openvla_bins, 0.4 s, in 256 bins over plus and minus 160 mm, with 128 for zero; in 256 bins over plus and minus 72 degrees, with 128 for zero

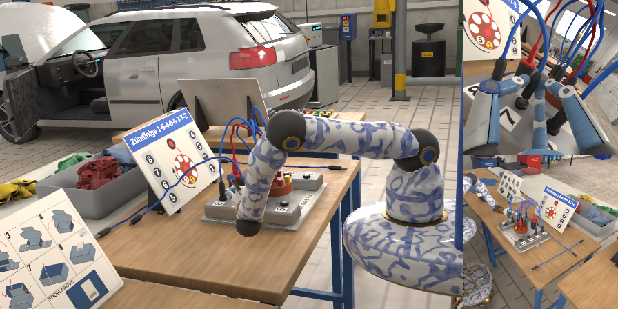R 46 99 1571, 0 -34 94, 100 -4 -2, 9, tips 0 -28 145, 5 0 147, -5 0 147. Base. Camera 1496, -9 -95 -30

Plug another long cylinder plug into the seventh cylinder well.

124 127 128 110 142 133 24 128 117 131 143 136 137 113 136 137 128 128 128
